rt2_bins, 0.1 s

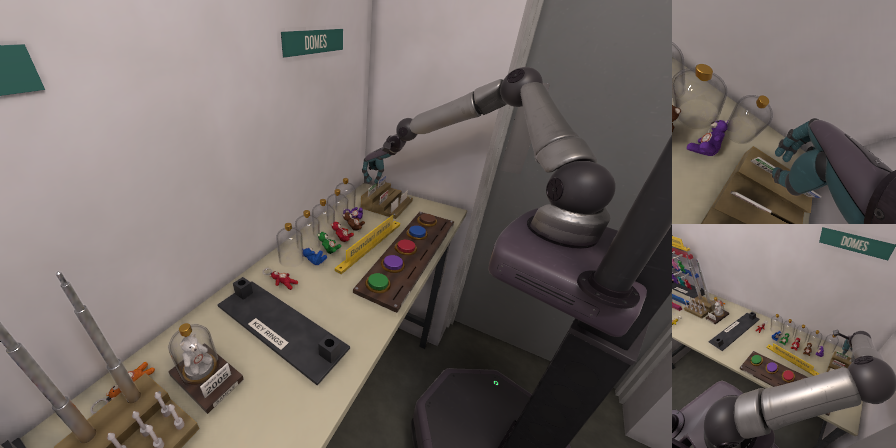R 714 -93 969, 0 0 -100, 97 24 0, 15, tips 15 32 124, 24 62 125, 6 61 125, -10 40 66, -22 39 60. Base. Camera -43 797 1499, 62 -57 -54, -68 -73 0

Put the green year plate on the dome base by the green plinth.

0 128 128 126 128 128 128 215 128 128 128 128 128 128 128 128 128 128 128 128 128 128 128 128 128 128
